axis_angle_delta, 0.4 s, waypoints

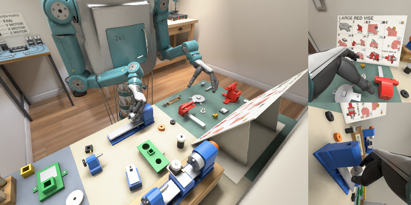R 354 -142 74, 18 -63 -75, 97 -2 25, 20, tips 15 22 124, 15 70 125, 6 45 63. L 438 201 129, 32 -56 -76, -87 -50 0, 96, tips 15 12 123, 21 -106 124, 4 -106 125. Base. Camera 792 -334 503, -65 46 -61, 60 80 -3

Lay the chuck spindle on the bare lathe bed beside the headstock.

right position: 0.0 0.8 0.0; rotation: -0.96 0.19 0.22 0.2; gripper: 0.5; thumb: 0.1 3.3 -1.2; index: 0.5 -3.2 -1.3; middle: 0.0 0.0 0.0
left middle: 0.0 0.0 0.0
base: -0.1 0.0 0.0
